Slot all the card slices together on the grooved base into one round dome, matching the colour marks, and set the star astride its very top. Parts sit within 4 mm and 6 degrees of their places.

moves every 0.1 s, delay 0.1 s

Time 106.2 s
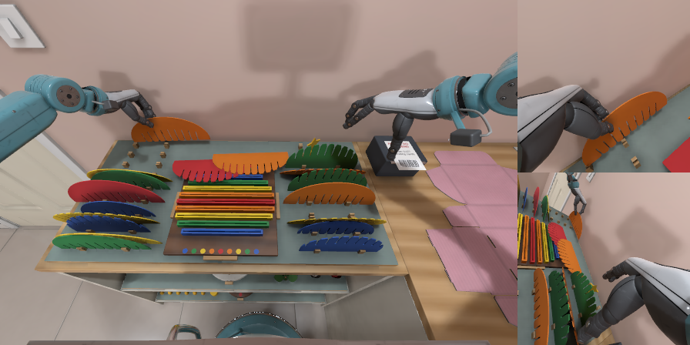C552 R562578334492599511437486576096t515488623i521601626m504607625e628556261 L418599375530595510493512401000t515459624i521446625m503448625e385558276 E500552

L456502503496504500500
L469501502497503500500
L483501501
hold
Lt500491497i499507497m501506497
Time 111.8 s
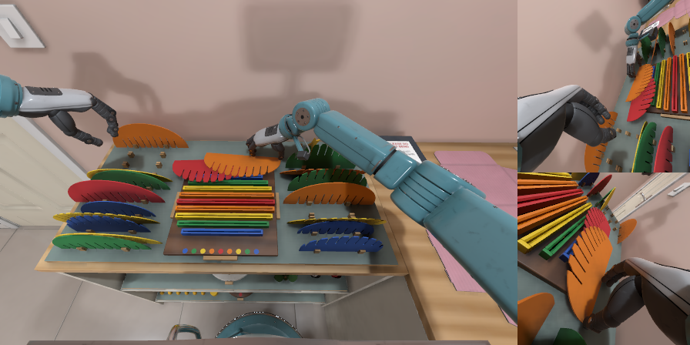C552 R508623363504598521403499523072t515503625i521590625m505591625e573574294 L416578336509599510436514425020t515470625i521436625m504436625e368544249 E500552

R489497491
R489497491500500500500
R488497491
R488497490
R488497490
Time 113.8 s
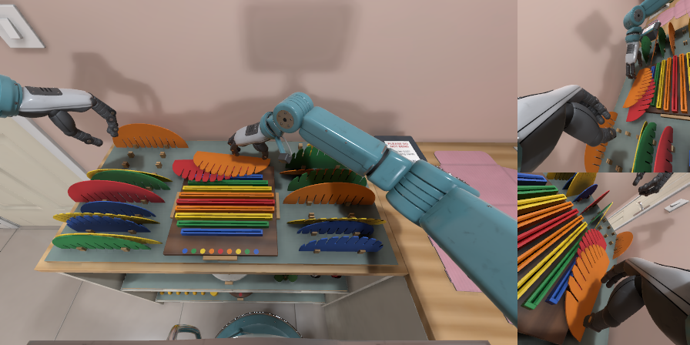C552 R494615357504596528402498522064t515507625i521585625m505586625e571574295 L416578336509599510436514425020t515470625i521436625m504436625e368544249 E500552

R476506520519500497500t500500499i500498500m500498500
R477506519519500497500t500503500i500495500
R480505516516500497500t500504500i500496500m500495500
R485504512512500498500i500498500m500499500
R492502507506500499500t500507500i500496500m500499500
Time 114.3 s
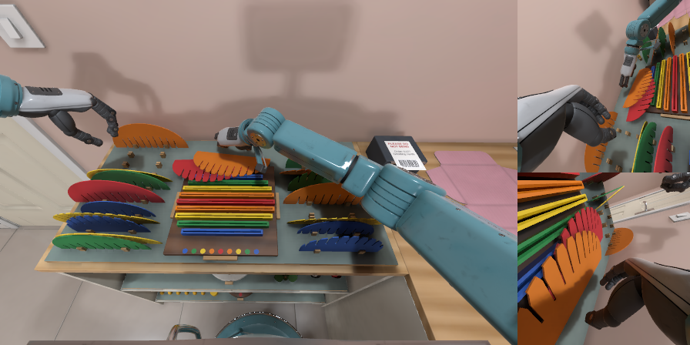C552 R483617368509582556402496521055t515511624i521580625m504582625e559576294 L416578336509599510436514425020t515470625i521436625m504436625e368544249 E500552

R498501502t500499500i500499500
Rt500503500i500497500m500498500
Rt500499500i500501500
R500501500
R500507500501500500500i500502500
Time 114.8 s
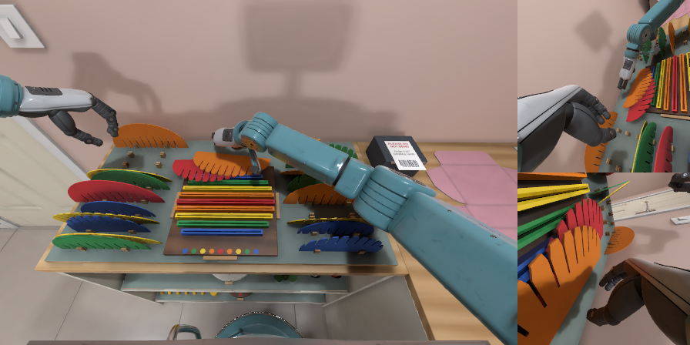C552 R481618370510579561402496521049t515515625i521578625m504579625e557576294 L416578336509599510436514425020t515470625i521436625m504436625e368544249 E500552

R500513500
R500514500
R500511500
R500509500
R500507499
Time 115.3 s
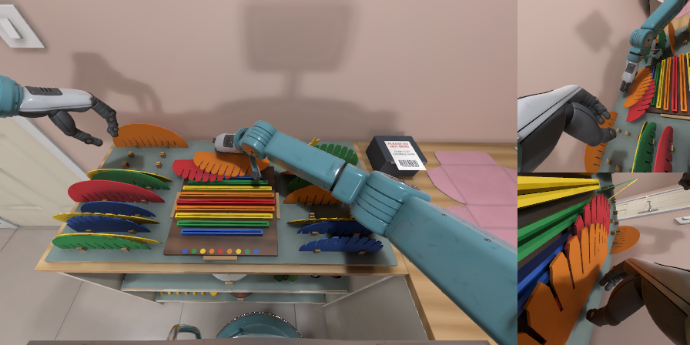C552 R481623370510579561402496521050t515514625i521579625m504579625e556578293 L416578336509599510436514425020t515470625i521436625m504436625e368544249 E500552

R499503495499499499500
R499501490497498499500
R498500487496498499500
R498499487495498499500
R498497487494498499500i501500500
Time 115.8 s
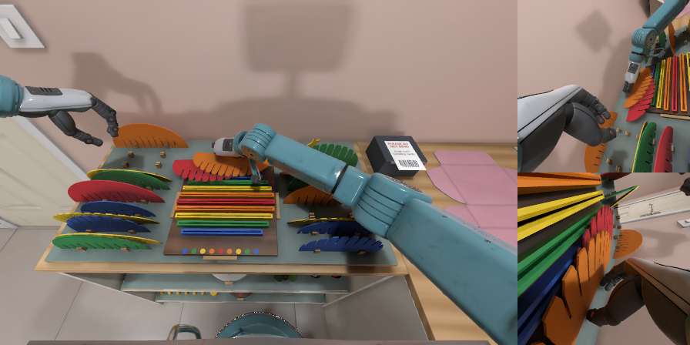C552 R480624366509581558402498519050t515514625i520579625m504579625e557579292 L416578336509599510436514425020t515470625i521436625m504436625e368544249 E500552

R498496488494498500500
R498495488494498501500
R498495488494497501500
R498496488494497501500
R497496488494498501500
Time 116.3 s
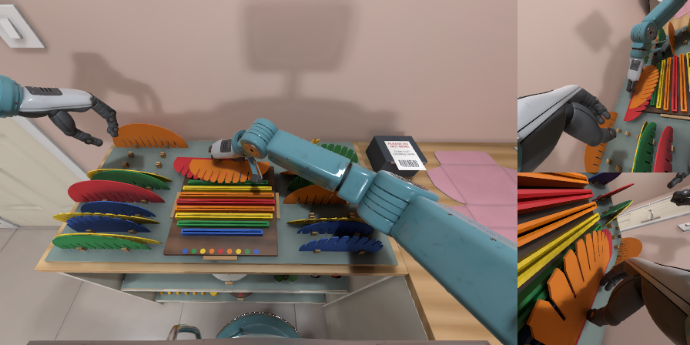C552 R479622359506587550401499514050t515514625i521579625m504579625e559578293 L416578336509599510436514425020t515470625i521436625m504436625e368544249 E500552

R497496488494498501500e504496503
R498496489495498501500
R499494494
R500492499
R500486503
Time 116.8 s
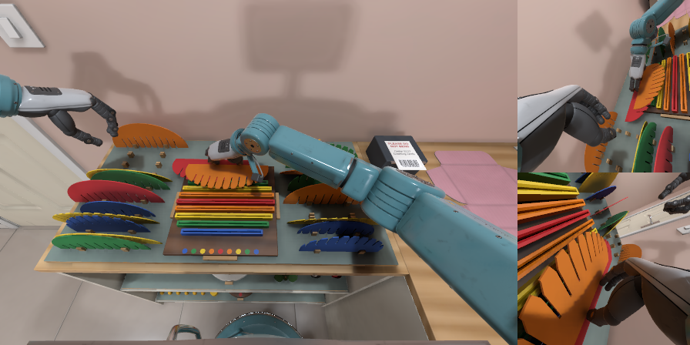C552 R478620354504590543401498512050t515514625i521579625m504579625e560577294 L416578336509599510436514425020t515470625i521436625m504436625e368544249 E500552

R501483504
R501488503
hold
hold
hold
R504488494499501501500
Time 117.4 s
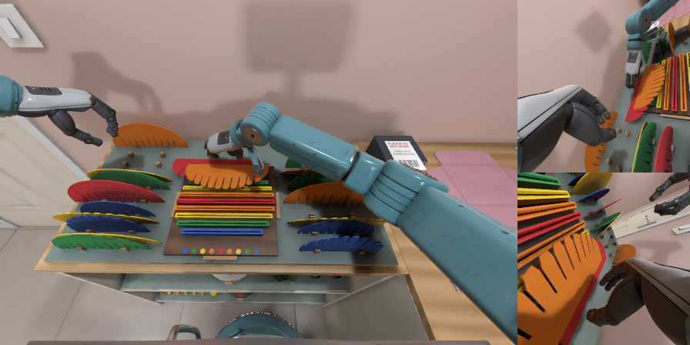C552 R478614355504590543401499512050t515514625i521579625m504579625e561574295 L416578336509599510436514425020t515470625i521436625m504436625e368544249 E500552

R512476488498503502500
R528474487497507503500
R542478489495510504500
R549481490494512505500
R551481490493513506500
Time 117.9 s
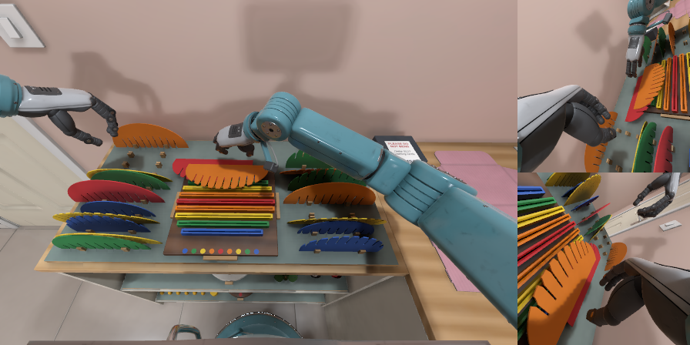C552 R489605350503592539402495521050t515514625i521579625m504579625e573574295 L416578336509599510436514425020t515470625i521436625m504436625e368544249 E500552

R551482490493513506500
R551482490494512505500
R552482490494512505500
R552481491493513506500
R551481491493513506500
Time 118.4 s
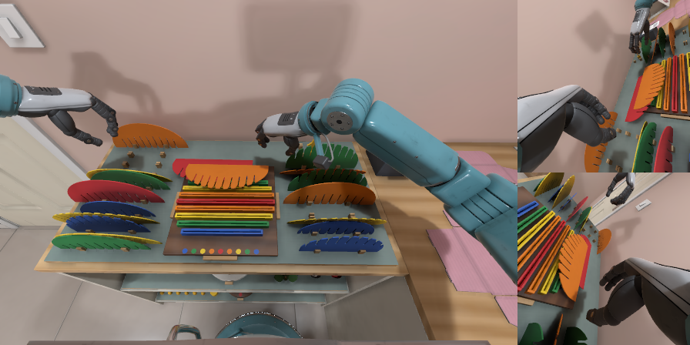C552 R516595344501596528411488543050t515514625i521579625m504579625e596573286 L416578336509599510436514425020t515470625i521436625m504436625e368544249 E500552

R551481490494513505500e539486477
R551482490494512505500e538483475
R551482490494512505500
R550482491494512505500
R549482491494512505500
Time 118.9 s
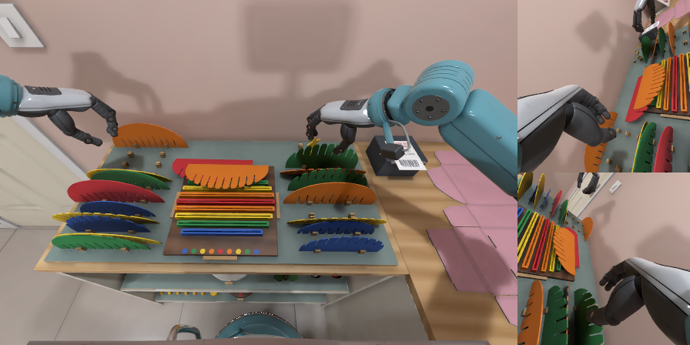C552 R543585338496598518425485564050t515514625i521579625m504579625e616566273 L416578336509599510436514425020t515470625i521436625m504436625e368544249 E500552

R541485492495510505500
R530489494496508504500
R516494497
hold
hold
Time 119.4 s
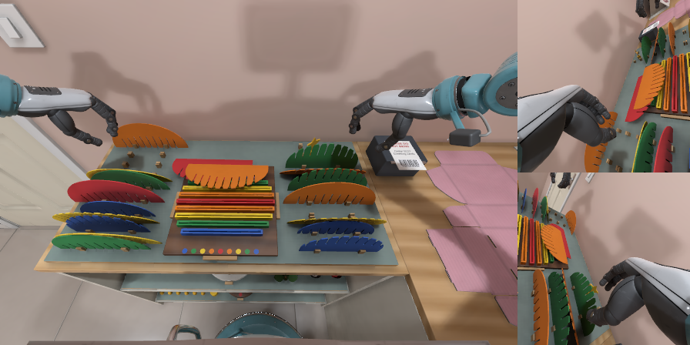C552 R561578334491599511437485576050t515514625i521579625m504579625e627559261 L416578336509599510436514425020t515470625i521436625m504436625e368544249 E500552

hold
B499505500
B495516500
B490531500
B487542500
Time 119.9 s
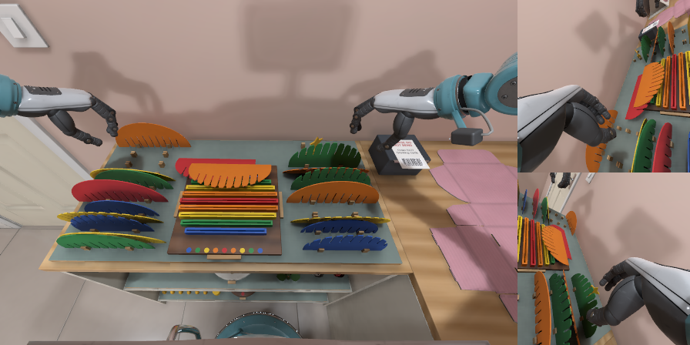C552 R561578334490599511437486576050t515514625i521579625m504579625e627559261 L416578336509599510435513425020t515470625i521436625m504436625e369544249 E500552

B486545500
B487539500
B491527500
B497511500
R503501501
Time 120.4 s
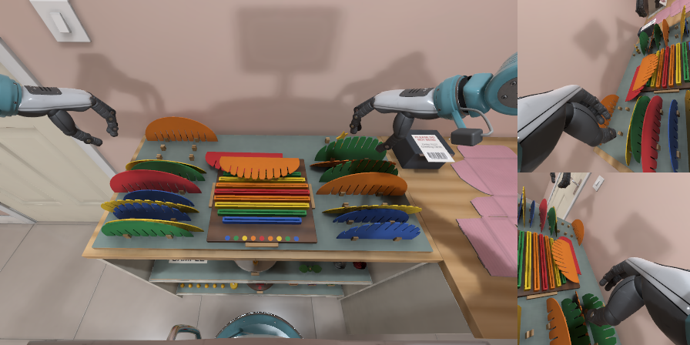C552 R561578334491599511437486576050t515514625i521579625m504579625e628559262 L417578336510599510436514425020t515470625i521436625m504436625e370544249 E500552

hold
hold
hold
hold
hold
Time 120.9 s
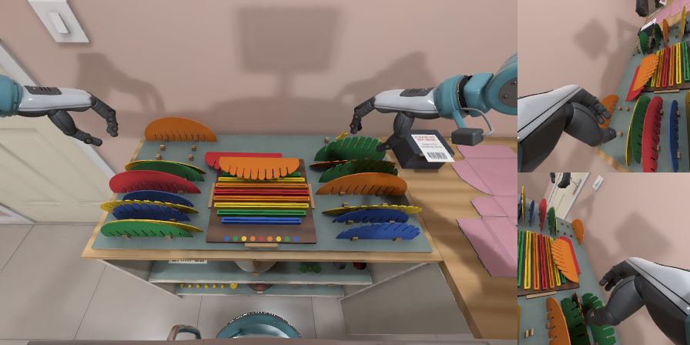C552 R561578334491599511437486576050t515514625i521579625m504579625e627559261 L416578336509599510436514425020t515470625i521436625m504436625e368544249 E500552

hold
L499500500
hold
hold
hold
R500501500 L500501500
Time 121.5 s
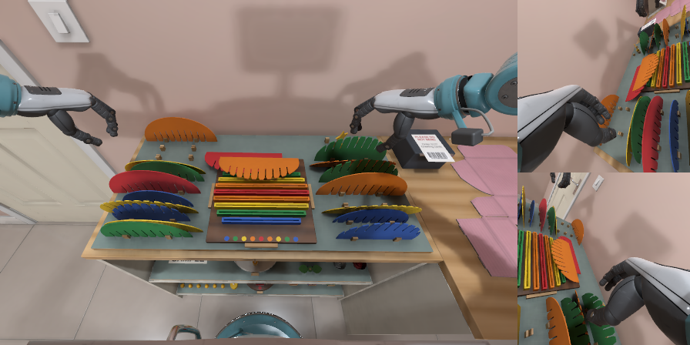C552 R561578334491599511437486576050t515514625i521579625m504579625e627559261 L416578336509599510436514425020t515470625i521436625m504436625e368544249 E500552

Re500496497 Le500496499
Re499493496 Le501492499
Re499491495 Le501490498
Re498491495 Le501490498
Re498489494 Le502488498
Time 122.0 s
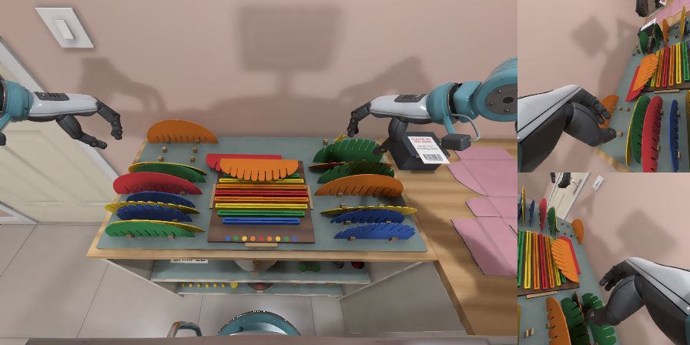C552 R561582336491599511437486576050t515514625i521579625m504579625e626561261 L416582338509599510435514425020t515470625i521436625m504436625e368546250 E500552

Re498487493 L500501500e502487499
Re498487493 Le502486499
Re498487494 Le502486499
Re497487494 Le502486499
Re497486494 Le503486499
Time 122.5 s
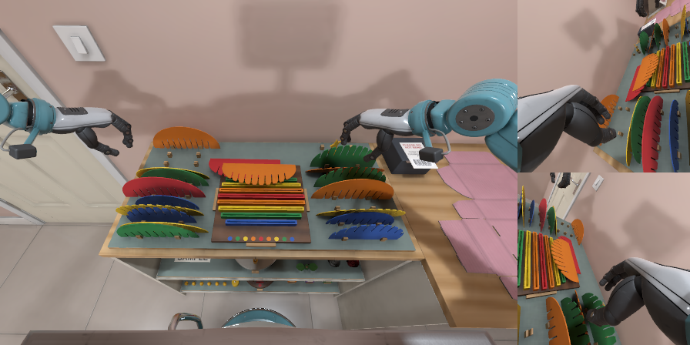C552 R561593340491599511437486576050t515514625i521579625m504579625e625565262 L416593341509599510436514425020t515470625i521436625m504436625e369549253 E500552

Re497485494 Le503485500
Re497486495 Le503486500
Re497487495 Le503487500
Re497488496 L500500500e503488500
R500500500e497490497 Le503490500
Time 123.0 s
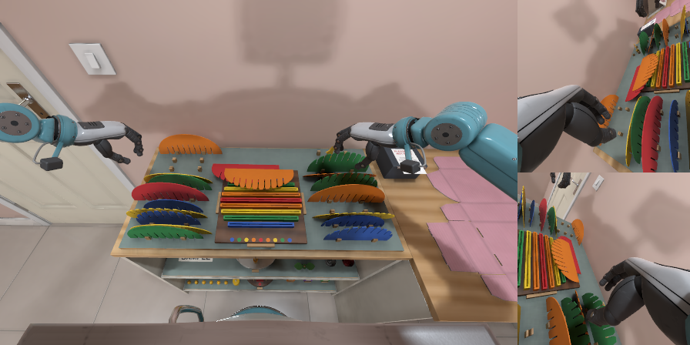C552 R561604343491599511437486576050t515514625i521579625m504579625e624569262 L416604345509599510435514425020t515470625i521436625m504436625e371553256 E500552

Re497491497 Le502492500
R500499500e498493498 L500499500e502493500
R500499500e499495499 Le501495500
R500499500e499497499
hold
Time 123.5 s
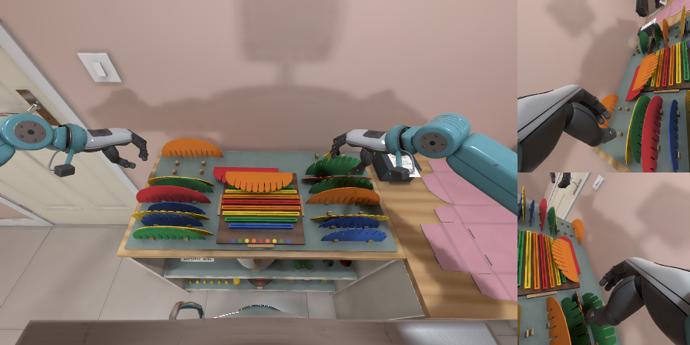C552 R561610344491599511437486576050t515514625i521579625m504579625e622570262 L416610346509599510436514425020t515470625i521436625m504436625e372555258 E500552

hold
hold
hold
R493491497502502501500t500504500i500496500m500496500
R485487494505506501500t500510500i500491500m500490500
R472499492508510502500t500512500i500488500m500488500 L500499500
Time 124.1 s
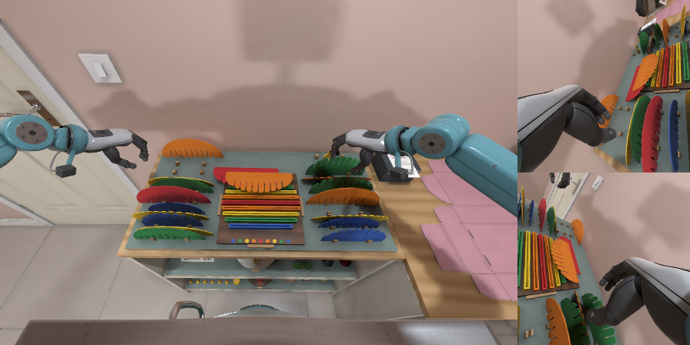C552 R560609344490599512438485577049t515514625i521579625m504579625e622570262 L416611346509599510436514425020t515470625i521436625m504436625e372555258 E500552

R460515491511512503500t500511500i500488500m500488500
R454523490512513504500t500510500i500493500m500495500
R454523490513514505500t500504500i500495500m500495500
R454523491513515504500t500504500i500497500
R454523491513515504500t500502499
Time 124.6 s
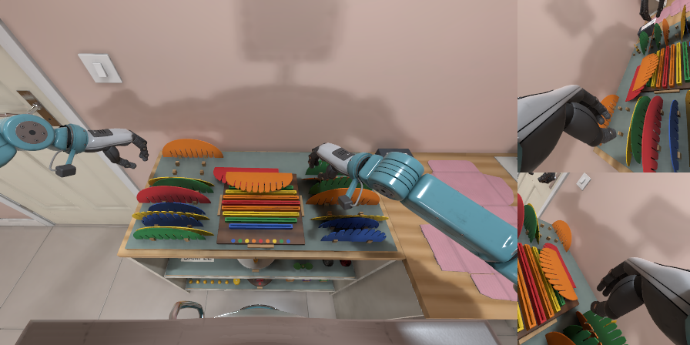C552 R540616340489594532457467584021t515529625i521565625m504565625e611588258 L416610346509599510436514425020t515470625i521436625m504436625e372555258 E500552

R455524491513515504500t500502500
R455524491514515503500
R455524491513515503500e432529467
R454525491513515503500e440517479
R455526493513514503500e443509487
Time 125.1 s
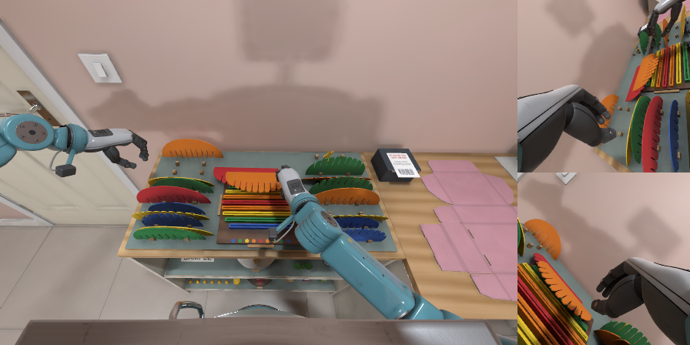C552 R516628336495583555484445582016t515531625i521563625m504563625e578611242 L416610346509599510436514425020t515470625i521436625m504436625e372555258 E500552

R457525496512513503500e445503494
R469523502509509502500
R484519510506504501500
R496513509
hold
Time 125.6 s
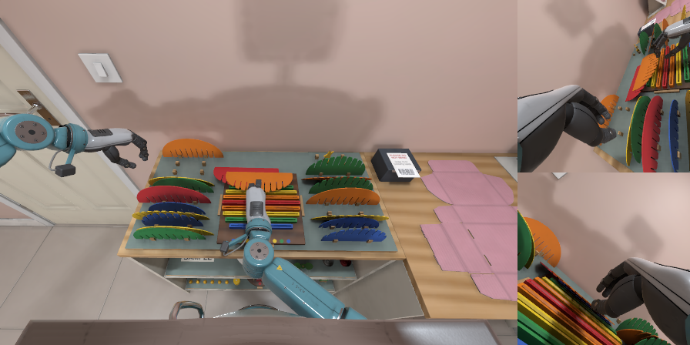C552 R498640337503572569502431572016t515531625i521563625m504563625e555613241 L416610346509599510436514425020t515470625i521436625m504436625e372555258 E500552

hold
hold
hold
hold
R501500501500501500500
R501501501
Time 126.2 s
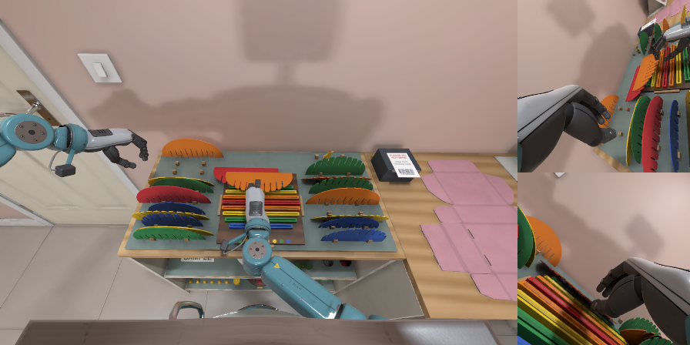C552 R498641337503572569502431572016t515531625i521563625m504563625e554612242 L416610346509599510436514425020t515470625i521436625m504436625e372555258 E500552

hold
hold
hold
R500503504
R500507508e502498511
R500509509499499500500e503498515
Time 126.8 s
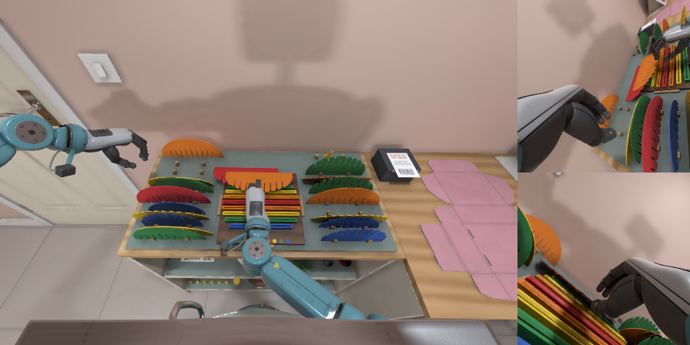C552 R498642338503572569502431572016t515531625i521563625m504563625e554612242 L416610346509599510436514425020t515470625i521436625m504436625e372555258 E500552

R500509508e503498513
R500506508e500498510
R500503508
R500503508
R501503509
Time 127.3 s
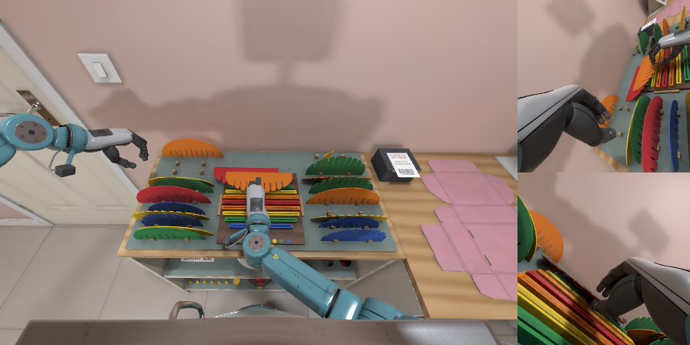C552 R498645343503572569502431572016t515531625i521563625m504563625e554611249 L416610346509599510436514425020t515470625i521436625m504436625e372555258 E500552

R501502509
R501502507e500497510
R500501504e501498508
R500501502
hold
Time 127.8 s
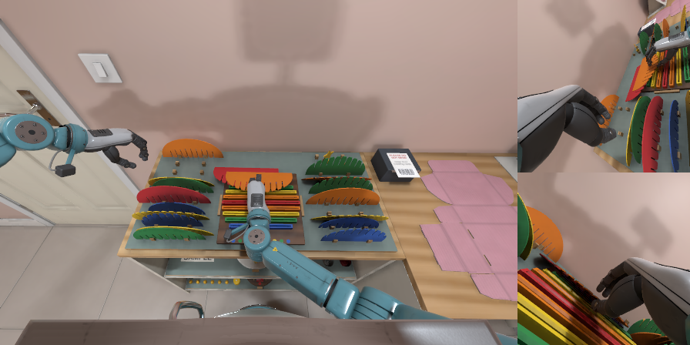C552 R499647347503572569502431572016t515531625i521563625m504563625e554610253 L416610346509599510436514425020t515470625i521436625m504436625e372555258 E500552

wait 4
R499499499
hold
hold
hold
Rt500505500i500495500m500495500
hold
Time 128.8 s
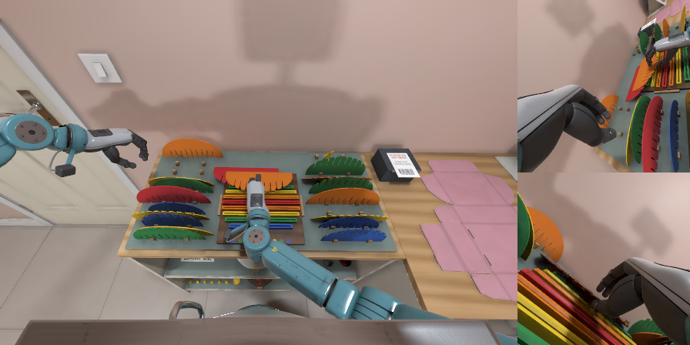C552 R498646347503573569501431573016t515531625i521563625m504563625e554610253 L416610346509599510436514425020t515470625i521436625m504436625e372555258 E500552

Rt500506500i500495500m500495500
Rt500506500i500495500m500495500
Rt500505500i500495500m500495500
Rt500506500i500494500m500495500
Rt500504499i500498499m500499499
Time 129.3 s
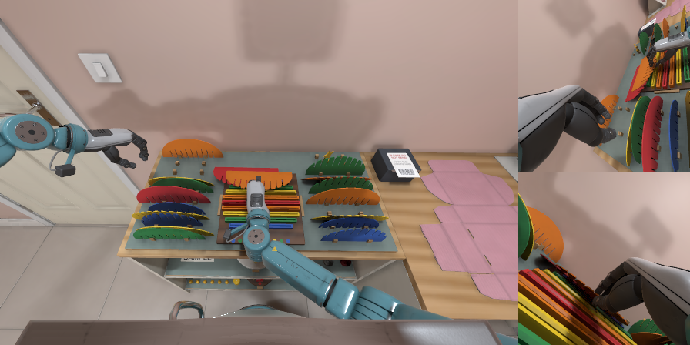C552 R498646347503573569501431573002t516538625i521555626m504555626e554610253 L416610346509599510436514425020t515470625i521436625m504436625e372555258 E500552

Rt500508497i499497498m500498498
Rt501512495i499495497m500497497
Rt501512495i499493497m500496498
hold
R501497501498501501500t501510497
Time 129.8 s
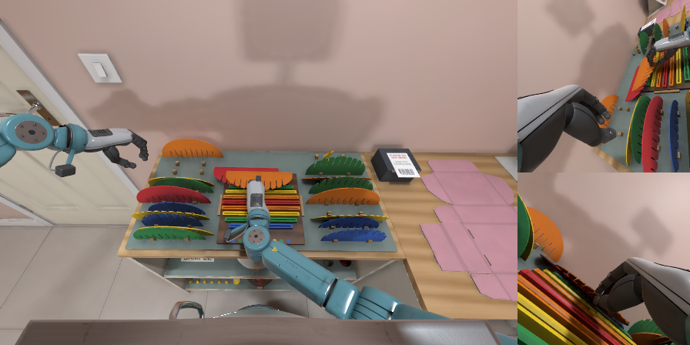C552 R498646347503572569501431572000t515541624i521555625m504556625e554610253 L416610346509599510436514425020t515470625i521436625m504436625e372555258 E500552

R501491503493501501500
R501484506489500501500e501499503
R501481510486500500500e503497512
R501481513485500500500e501494519
R500482515485500501500e499492523
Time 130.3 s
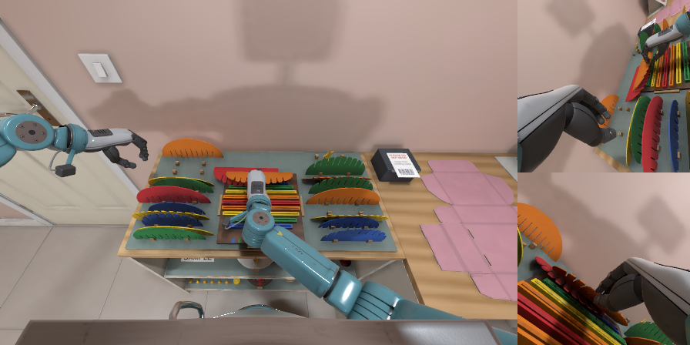C552 R499640349503583556503444583000t515541624i521555625m504555625e554609254 L416610346509599510436514425020t515470625i521436625m504436625e372555258 E500552

R500482517486500501500e499488529
R500484518486500500500e500485533
R501486519485500500500e499481535
R500488520485500501500e498478536
R500489522485500501500e497475536
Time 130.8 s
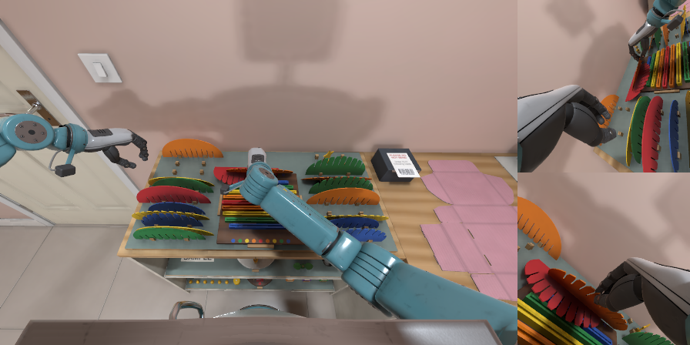C552 R499632358502595532503468595000t515542624i521555625m504555625e554603270 L416610346509599510436514425020t515470625i521436625m504436625e372555258 E500552

R500491523485500501500e495472535
R501493523486500501500e493469533
R501495523486500501500e490467530
R501492520488500501500e491468527
R500484514491500500500e495472522
